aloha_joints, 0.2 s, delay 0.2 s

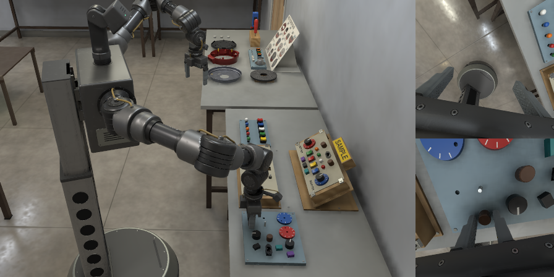R joints 95 58 -123 98 -61 -1 -35, 469 -463 33, 0 0 -100, -28 -96 0, 30. L joints 130 36 -127 115 -66 24 12, 481 283 269, 0 0 -100, 47 -88 0, 110. Torso joints 742. Camera 1 -1415 1069, 25 80 -54, 95 -30 0
[2.269, 0.622, -2.213, 2.009, -1.160, 0.416, 0.210, 1.00, 1.665, 1.017, -2.151, 1.709, -1.066, -0.016, -0.613, 0.28, 0.742]

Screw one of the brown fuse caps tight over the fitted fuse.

[2.269, 0.621, -2.214, 2.009, -1.160, 0.417, 0.210, 1.00, 1.664, 1.016, -2.151, 1.705, -1.065, -0.015, -0.615, 0.13, 0.742]
